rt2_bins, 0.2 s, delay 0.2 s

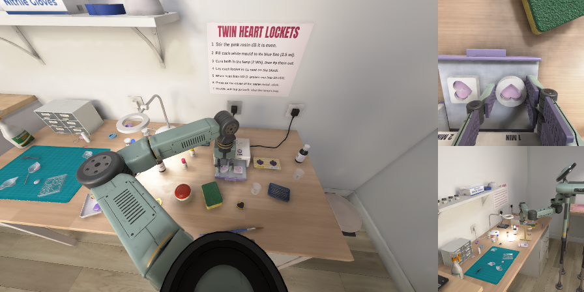R 642 11 32, 0 0 -100, 1 100 0, 41. Base. Head 4 45. Camera 237 6 575, 70 5 -71, 7 -100 0

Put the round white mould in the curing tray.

0 128 128 128 128 128 128 144 128 128 128 128 128
